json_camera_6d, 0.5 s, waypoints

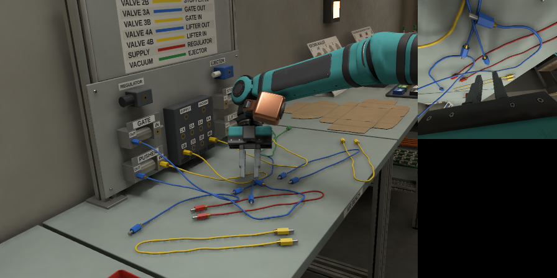R 102 88 1000, -5 94 -33, 98 -1 -18, 23. Camera 472, -7 -95 -31
{"arm": {"position": [0.102, 0.088, 1.000], "rotation": [0.170, 0.335, 0.927, 0.984, -0.012, -0.177], "gripper": 0.023}}

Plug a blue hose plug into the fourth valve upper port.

{"arm": {"position": [0.104, 0.145, 0.995], "rotation": [0.103, 0.330, 0.938, 0.995, -0.044, -0.094], "gripper": 0.023}}
